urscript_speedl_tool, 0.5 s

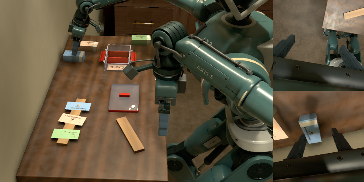R -251 780 1349, -25 97 1, -7 -1 -100, 63. L 74 566 664, 0 100 0, 9 0 100, 110. Base. Camera 849, 1 60 80, 100 -1 0

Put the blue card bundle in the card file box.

speedl(in_tool([-0.006, -0.015, -0.003, 0.00, -0.09, -0.01]), a=5) # right
rq_move(109) # right
speedl(in_tool([0.000, 0.000, 0.000, 0.00, 0.00, 0.00]), a=5) # left
rq_move(0) # left
set_base([0.000, 0.000, 0.000])
